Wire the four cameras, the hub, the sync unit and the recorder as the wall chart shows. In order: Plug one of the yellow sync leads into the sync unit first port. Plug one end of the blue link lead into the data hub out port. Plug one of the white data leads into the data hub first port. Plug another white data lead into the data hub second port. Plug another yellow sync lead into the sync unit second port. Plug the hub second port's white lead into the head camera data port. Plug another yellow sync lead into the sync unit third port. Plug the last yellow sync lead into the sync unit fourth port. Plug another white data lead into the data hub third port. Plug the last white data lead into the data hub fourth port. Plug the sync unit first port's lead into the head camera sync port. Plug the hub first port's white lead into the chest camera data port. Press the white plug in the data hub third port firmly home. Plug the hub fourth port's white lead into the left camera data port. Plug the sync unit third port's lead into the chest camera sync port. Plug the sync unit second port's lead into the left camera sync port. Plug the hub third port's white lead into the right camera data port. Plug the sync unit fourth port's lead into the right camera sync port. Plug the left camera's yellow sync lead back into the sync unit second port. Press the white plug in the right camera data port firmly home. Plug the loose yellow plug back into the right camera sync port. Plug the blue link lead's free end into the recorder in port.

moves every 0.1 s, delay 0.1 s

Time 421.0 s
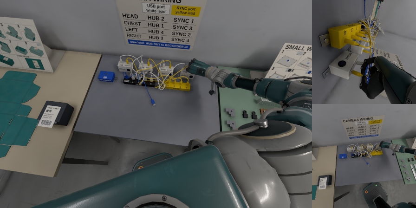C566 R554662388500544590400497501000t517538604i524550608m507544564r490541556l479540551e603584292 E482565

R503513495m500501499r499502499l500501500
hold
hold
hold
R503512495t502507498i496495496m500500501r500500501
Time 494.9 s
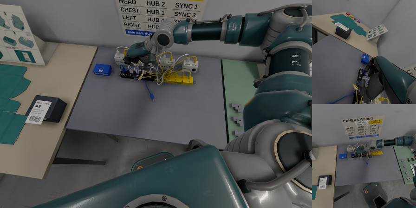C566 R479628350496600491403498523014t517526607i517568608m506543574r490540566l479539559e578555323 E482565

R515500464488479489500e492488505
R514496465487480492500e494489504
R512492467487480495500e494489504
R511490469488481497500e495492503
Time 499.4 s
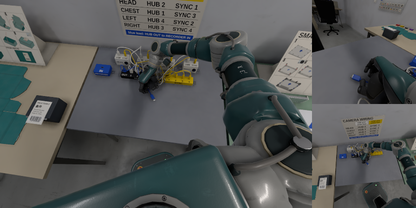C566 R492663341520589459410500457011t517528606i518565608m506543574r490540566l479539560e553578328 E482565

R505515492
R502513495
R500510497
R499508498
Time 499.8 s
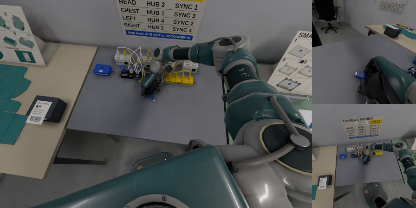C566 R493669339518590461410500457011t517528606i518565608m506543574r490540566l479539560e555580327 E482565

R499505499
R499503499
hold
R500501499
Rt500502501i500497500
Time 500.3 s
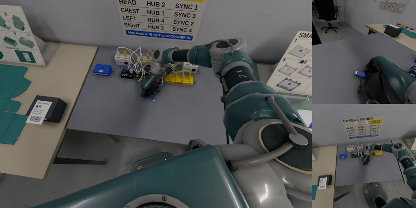C566 R493671339518590461410500457011t518528606i518565608m506543574r490540566l479539560e554582326 E482565

Rt500505501i501495500
hold
R500501498i500495500
Rt499498499i500499499
Rt499502498i500496498m500500499r500501499l500500499
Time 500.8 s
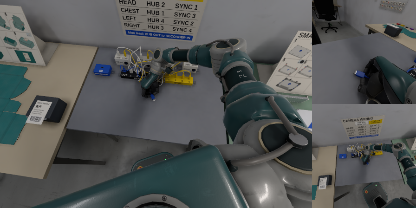C566 R493671339518590461410500457006t518532607i518561608m506543574r490540566l479539560e554582326 E482565

Rt500506497i501493496m500500497r500500497l500500497
Rt500508497i501492496l501500497
Rm500500497r500500497
Rm500500497r500500497l501501497
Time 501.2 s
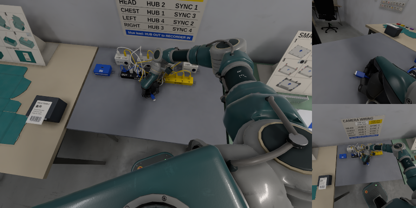C566 R493671339518590461410500457005t518532606i518560607m506544571r490540564l479539557e554582326 E482565

Rm500500497r500500497
Rt500507497i501491496m500500497r500500497l500500498
Rm500500497r500500497l500500498
Rt501509496i502490495m500500497l500500498
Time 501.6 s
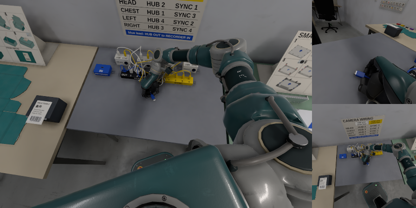C566 R493671339518590461410500457005t518532606i518560608m506544568r490540560l479540554e554582326 E482565

R500499498t501515493i503485492m500500497r500501498l500501498
R500497498t501516491i503483490m500501498
R499494497t501515492i503484491m500501498l500501499
R498490496501500500500t501511495i501488494m500501498r499501499l500501499e504491502
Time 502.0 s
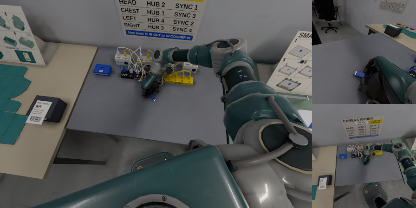C566 R494670339518590461410500457005t518533606i520560608m506544564r491541558l479541552e555581326 E482565

R496487493502501500500t500508496i500491495
R493485492504502501500l500501499
R488485488506502503500i501490495r500501499
R484485485508503504500t501508496
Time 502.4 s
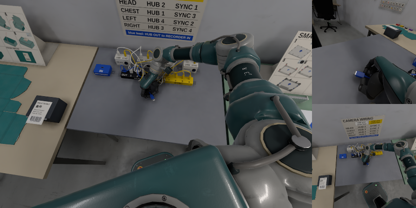C566 R491665336517592465409501459005t518533606i518560609m506545562r490541557l478542551e560577327 E482565

R479487482510504504500
R476487480512505505500e511485501
R473488479513506505500
R473488481514506505500t500509496r500501500
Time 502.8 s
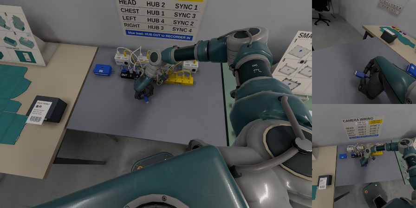C566 R484661331510597476407501463005t518532606i518560609m506545562r490542556l478542551e564573327 E482565

R471489484514505505500t500508496
R470489489514505505500e486479509
R470491494514506505500e475474512
R470492499513506505500e472475511
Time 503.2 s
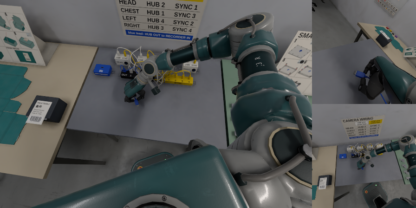C566 R471656326502600498404501472005t518532607i518560609m506545562r490543556l478542551e558562331 E482565

R470493501513505504500e480497505
R469493504513505503500e492519499
R469494506514505503500t501510495i502488494
R468493508515506503500t501512494i503487493
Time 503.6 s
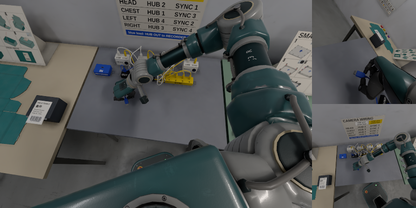C566 R460654327498599514402501478005t518532607i518560609m506545562r490543556l478542551e553562332 E482565

R468493509515506503500t501514493i503485491
R468493509515506503500t501516492i503484490
R472494508513506502500t502517490i502483488
R477496505511505501500
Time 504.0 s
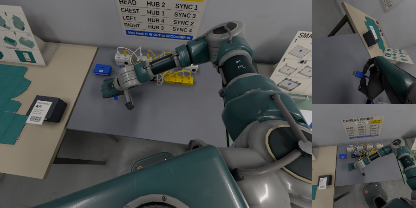C566 R445651332495593536401500486005t517533607i521559609m506545562r490543556l478542551e546576330 E482565

R485497503508503501500
R490498501505502501500i504483489
R495499501503501500500t501513493i503487492r500501499
R498500500t500509496i502491495
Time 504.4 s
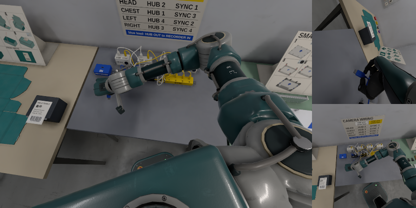C566 R440650334496590544400500490005t519532607i518559609m506545562r490543556l478542551e543579329 E482565

hold
hold
hold
R498499501502500500500
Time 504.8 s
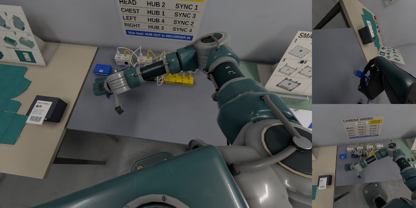C566 R439650335496589545400500491005t518532607i519559609m506545562r490544555l478542550e542579329 E482565

R496498503503501500500
R491496508506503501500
R487494512510505501500
R483492518514506501500e482506498
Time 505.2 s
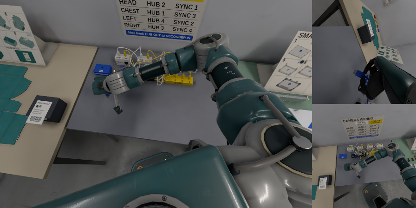C566 R438649337497587549400500493005t518532607i518559609m506545562r490544555l478542550e541580329 E482565

R480490522516508501500t500510495
R478490525517508500500t500509495
R478490525518509500500t501510494i502489494
R478491525519509500500t501512494i502488493
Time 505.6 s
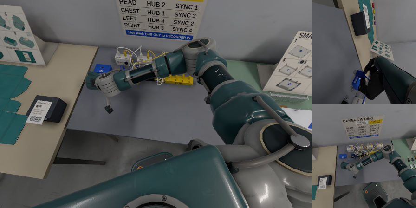C566 R429644348503573568400500504005t518532607i518559609m506545562r490544555l478542550e529584327 E482565

R477494526519509499500t501514493i503486492e465507491
R478498528518508498500t501516492i503485491e463505490
R480501531517508498500t501517490i500484489e464505488
R484504536515507498500t503518489i497484489
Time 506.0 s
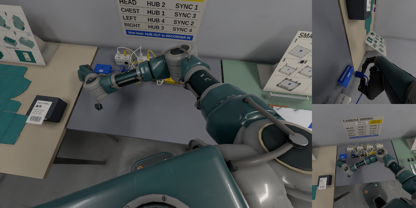C566 R421642361513553584401499516005t517533607i521559609m506545562r490544555l478542550e515587323 E482565

R487505541513506498500e471510484
R493506541511505498500e478515482
R498508538508503499500e483518481
R503511529505502499500e489516484
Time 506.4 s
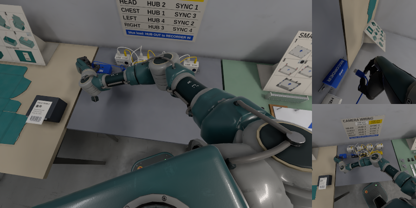C566 R417643376521539590403498524005t519532607i518559609m506545562r490544555l478542550e507590318 E482565

R506513521504501499500e492513487
R507513511e497510492
R508511505t500514492i503487492
R506507501t500510495i502491495
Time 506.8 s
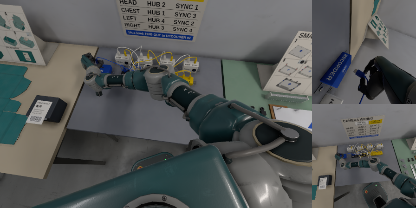C566 R419648385523534591403498526005t519532607i518559609m506545562r490544555l478542550e503596313 E482565

R503504500t499509495
hold
R500500499
hold
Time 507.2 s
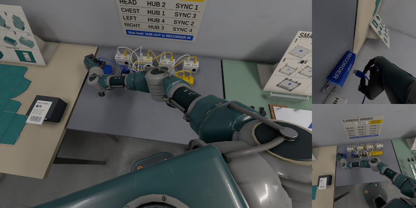C566 R420650386523534591403498525005t518532607i519559609m506545562r490544555l478542550e504597312 E482565

hold
hold
hold
hold
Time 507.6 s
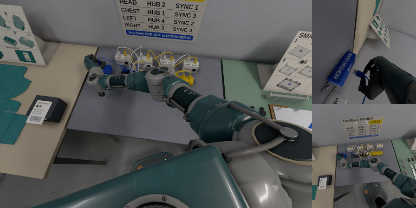C566 R420650386523534591403498525005t518533607i519559609m506545562r490544555l478542550e504597312 E482565

R502499499
hold
hold
hold
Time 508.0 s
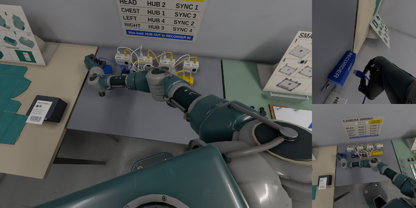C566 R421650386523534591403498525005t518533606i519559609m506545562r490544555l478542550e505597313 E482565

R500501498499498499500
R500503498499497499500
R501505498499496499500
R501507497499496499500
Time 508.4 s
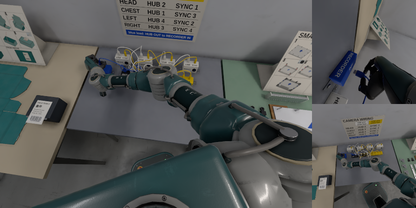C566 R421651386520535592402499522005t518533606i519559609m506545562r490544555l478542550e506597313 E482565

R501508497
R501508498
R500507498
R500507498500500499500t502509496
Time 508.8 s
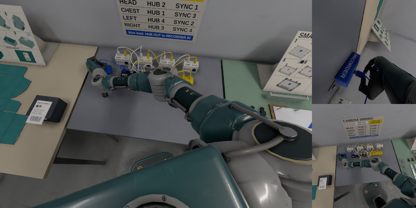C566 R421654385518535592402500520004t516533606i518560609m506545562r490544555l478542550e506598313 E482565

R501508499t503510495i502488493
R502508499t504512494i503486492
Rt504513494i503484491
Rt505515493i502483490
